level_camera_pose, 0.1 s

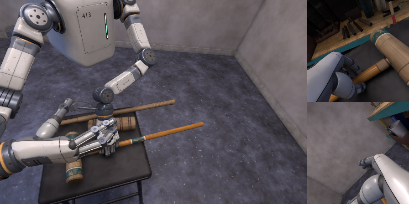R -107 288 217, 42 1 91, 91 0 -42, 96, tips 15 -11 123, 21 105 124, 4 105 125, -12 107 122, -28 104 103. L -131 620 298, -11 99 -3, -33 -1 94, 17, tips 16 -33 124, 21 -64 125, 4 -65 125, -12 -65 121, -27 -61 109. Camera 1245, 9 73 68, 99 -12 0
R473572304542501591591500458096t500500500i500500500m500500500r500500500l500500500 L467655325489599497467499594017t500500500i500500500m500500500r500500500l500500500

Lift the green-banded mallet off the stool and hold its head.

Rt500499500m500501500l500501500 L469651325489599497466499594002t503471487i499517494m500507497r500504499
